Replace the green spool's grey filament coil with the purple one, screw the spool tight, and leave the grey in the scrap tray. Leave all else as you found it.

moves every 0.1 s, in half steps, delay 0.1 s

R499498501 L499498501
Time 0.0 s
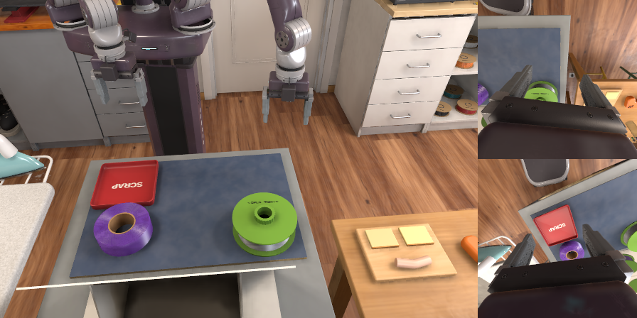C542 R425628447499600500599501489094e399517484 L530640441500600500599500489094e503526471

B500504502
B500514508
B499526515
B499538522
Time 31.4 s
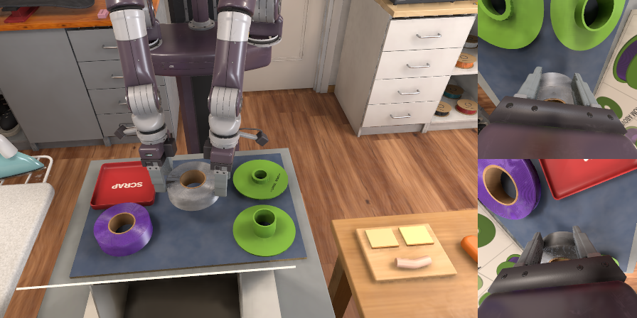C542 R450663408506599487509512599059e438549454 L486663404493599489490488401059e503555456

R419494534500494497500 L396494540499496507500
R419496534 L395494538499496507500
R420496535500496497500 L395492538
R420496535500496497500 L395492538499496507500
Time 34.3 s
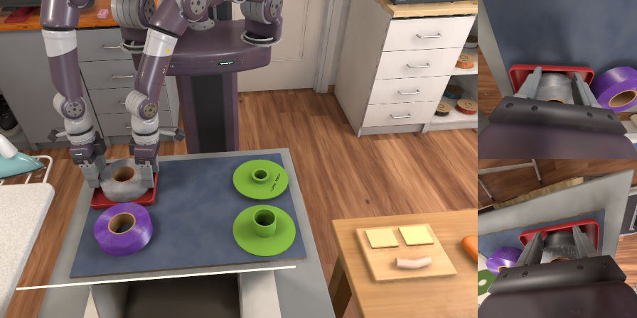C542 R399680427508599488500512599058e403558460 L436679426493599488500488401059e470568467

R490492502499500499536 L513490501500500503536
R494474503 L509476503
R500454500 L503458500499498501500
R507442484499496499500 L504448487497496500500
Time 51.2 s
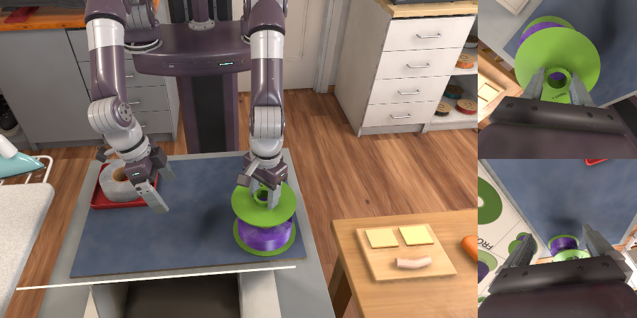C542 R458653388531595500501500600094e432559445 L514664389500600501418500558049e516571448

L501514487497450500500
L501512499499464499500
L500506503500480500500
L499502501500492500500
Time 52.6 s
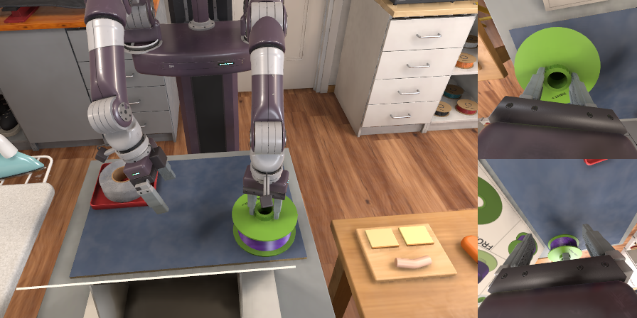C542 R458653388531595500501500600094e432559445 L515670386500600500403500524049e516577446

L499508501
L500508503
hold
L499504504500498500500
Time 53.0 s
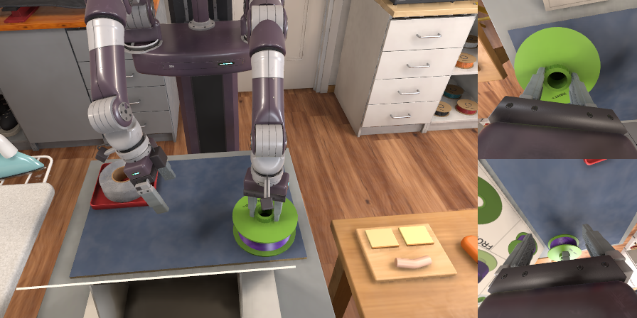C542 R458653388531595500501500600094e432559445 L515671386500600500403500524049e516578446

hold
hold
L499504504500546500500
L499504504500592500500
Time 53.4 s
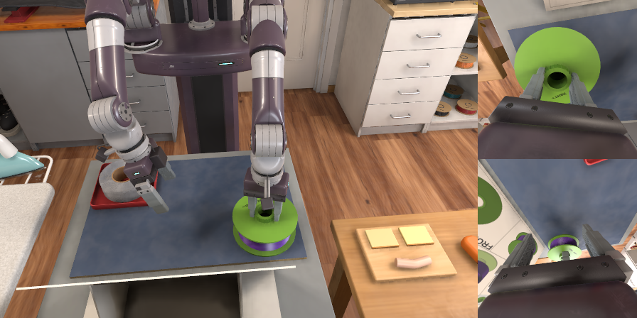C542 R458653388531595500501500600094e432559445 L515671386500600500404500529049e516578446

L499504504500606500500
L499504504500608500500
L499504504499608499500
L499504504499608499500
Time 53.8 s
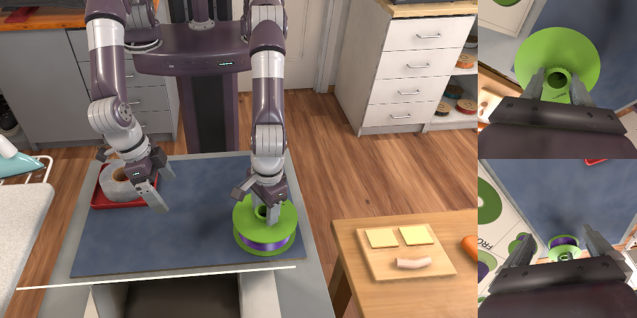C542 R458653388531595500501500600094e432559445 L515671386500600500465500594049e516578446

L499504504499608499500
L499504504500608500500
L499504504500608500500
L500504503499608499500
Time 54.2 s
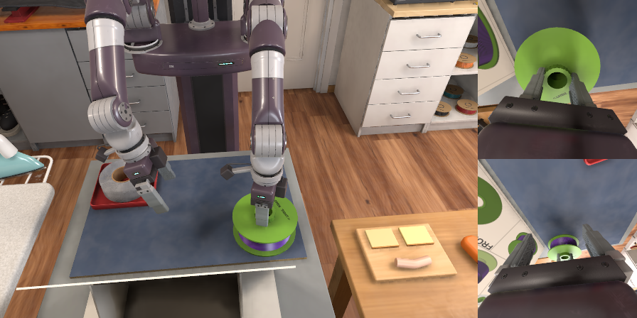C542 R458653388531595500501500600094e432559445 L515671386500600500546500589048e516578446

L500504503499608499500
L500504503500608500500
L500504503500608500500
L500504503500608500500
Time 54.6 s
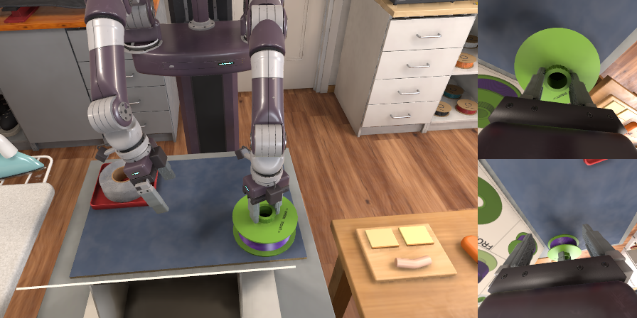C542 R458653388531595500501500600094e432559445 L515671387500600500594500535048e516578446

L500504503500608500500
L499504501500608500500
L499504501499608499500
L499504501499608499500
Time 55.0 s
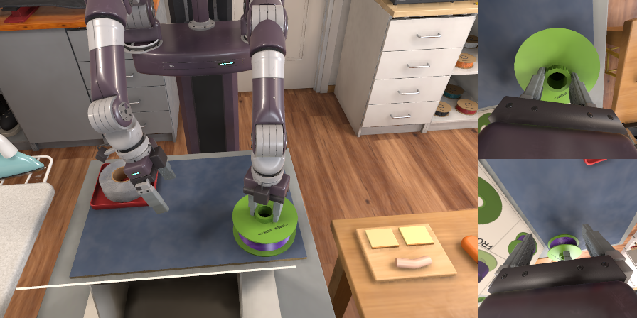C542 R458653388531595500501500600094e432559445 L515671387500600500583500445048e516578446

L499504501499606499500
L499504501499606499500
L499504501499608499500
L497504503499608499500
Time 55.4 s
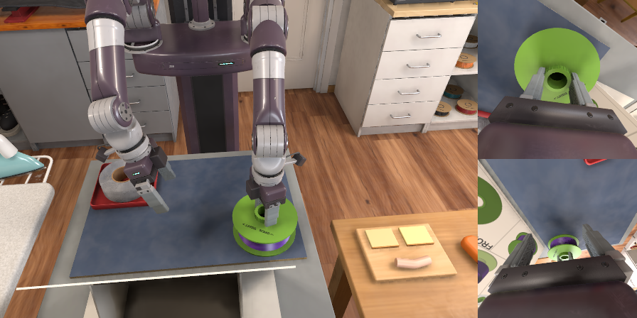C542 R458653388531595500501500600094e432559445 L515671386500600500526500403048e516578446

L497504503499608499500
L497504503499608499500
L497504503499608499500
L497504503499608499500
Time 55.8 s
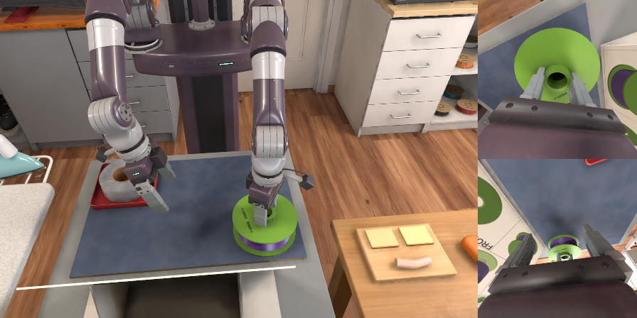C542 R458653388531595500501500600094e432559445 L515672386500600500437500422048e516578446

L499504504499608499500
L497504506500600500500
L497502506500560500500
L499500504500520500520
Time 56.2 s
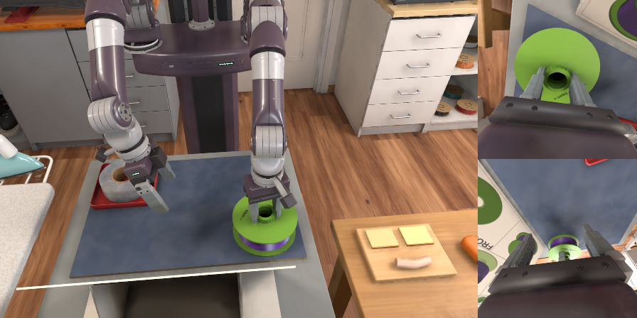C542 R458653388531595500501500600094e432559445 L515672386500600500403500477048e516578446

hold
hold
hold
L499500504500492500500
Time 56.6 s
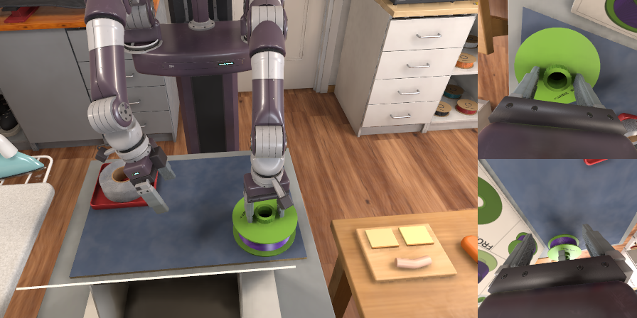C542 R458653388531595500501500600094e432559445 L515672386500600500402500480068e516578446

L499498504500454500500
L499496504500412500500
L500496503500396500500
L500494503500392500500
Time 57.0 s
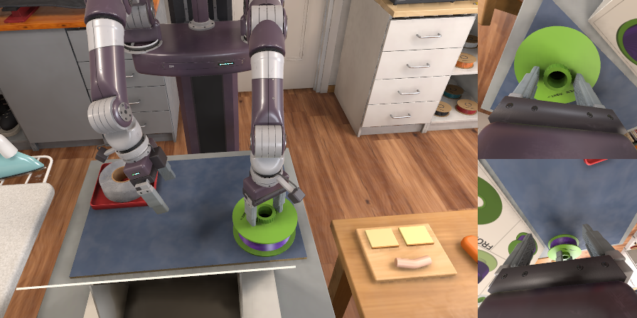C542 R458653388531595500501500600094e432559445 L515671386500600500427500431068e516578446

L500496503500392500500
L500498503500394500500
L500498503499392501500
L500498503499392501500
